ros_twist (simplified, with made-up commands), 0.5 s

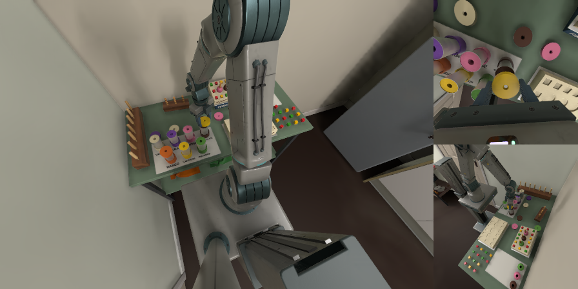R 442 25 140, -10 -1 -100, 45 -89 -3, 56. Base. Camera -15 127 733, 45 -17 -88, -35 -94 0

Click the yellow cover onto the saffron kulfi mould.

twist: {linear: {x: -0.067, y: 0.221, z: 0.010}, angular: {x: 0.01, y: 0.08, z: 0.32}}
gripper: {position: 0.047}
cmd_vel: {linear: {x: 0.000, y: 0.000}, angular: {z: 0.000}}
